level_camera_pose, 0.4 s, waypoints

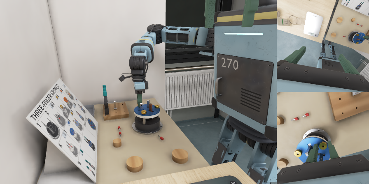R -7 360 851, 0 100 0, -9 0 100, 31. L 205 -7 449, 0 100 0, -29 0 96, 110. Base. Camera 473, -1 33 94, 100 4 0
R498590463500600500491500600031 L551498362500600500471500596110 B500500500

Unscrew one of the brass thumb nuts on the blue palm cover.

R498590463500600499575500567031 B500499500
